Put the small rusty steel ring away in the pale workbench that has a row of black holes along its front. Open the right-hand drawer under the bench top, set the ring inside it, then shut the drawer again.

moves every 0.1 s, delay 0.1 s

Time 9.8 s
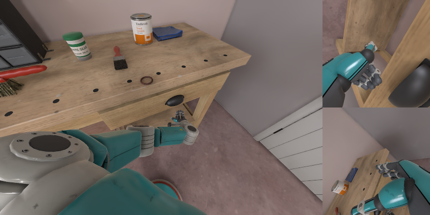C551 R577509273434493575570532564063t510492581i514569582m503570583r492570580l481569568e588544198 L525609335489479597502402479000t536442548i513479565m504475570r493473572l483468570e489573281

L489490519
L494484509
L498483500
L500486495
L503491490
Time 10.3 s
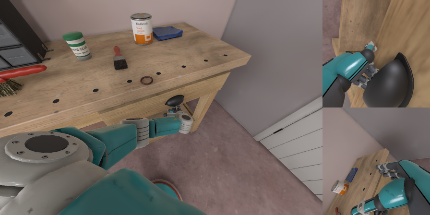C551 R577509273434493575570532564063t510492581i514569582m503570583r492570580l481569568e588544197 L521604342489480597502402480000t535442548i513479565m504475570r493473572l483468570e484571285

L506496484
L510498474i500501499l501499500
L515499464i500503497r501502499l502501499
L519499457i500504496r501504498l502503498
L521498453i500505494r501505497
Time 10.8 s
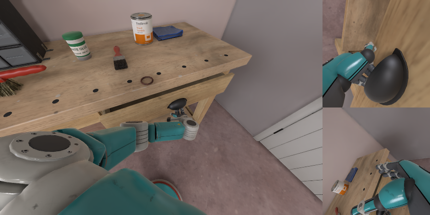C551 R577509273434493575570532564063t510492581i514569582m503570583r492570580l481569568e588544197 L525602333489480597503402480000t535442548i513478566m504475570r492472572l483464571e485573282

L520499453i500504494l502503497
L519499455i500504494l503505497
L516499461r500500499l503505497
L514499467i499501497r500497501l503505498
L510499476i499499499l503504499e513498492
